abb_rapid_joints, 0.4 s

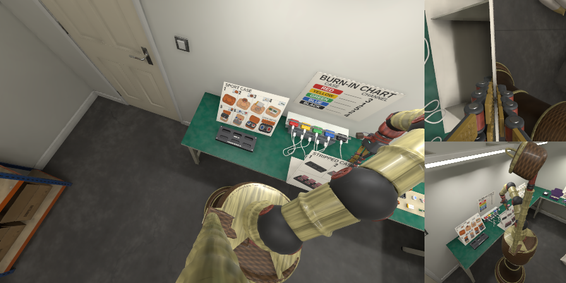R joints 36 47 18 71 -18 70 64, 467 -414 256, -50 0 -87, -87 0 50, 2. Torso joints 427. Base. Camera 32 205 1093, 33 13 -93, 35 -94 0
MoveAbsJ [35.9,47.2,17.7,71.0,-18.2,69.9,64.2], vmax, fine, tool0;
g_MoveTo 2.5;
Set_torso [427.3];
Set_base [0.0,0.0,0.0];

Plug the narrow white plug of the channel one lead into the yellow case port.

MoveAbsJ [35.9,46.8,17.8,71.4,-18.2,69.7,64.2], vmax, fine, tool0;
g_MoveTo 0.3;
Set_base [0.0,-0.1,0.0];
